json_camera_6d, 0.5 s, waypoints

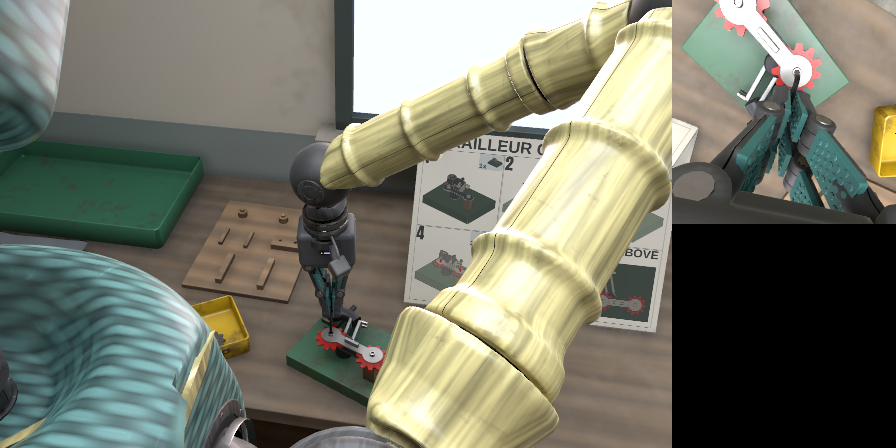R -6 114 1105, 5 78 63, -100 2 7, 3. Camera 897, -1 -78 -62
{"arm": {"position": [-0.006, 0.114, 1.105], "rotation": [-0.040, 0.631, -0.775, -0.998, 0.017, 0.065], "gripper": 0.003}}

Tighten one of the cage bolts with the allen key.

{"arm": {"position": [0.006, 0.117, 1.104], "rotation": [-0.394, 0.586, -0.708, -0.917, -0.200, 0.345], "gripper": 0.000}}
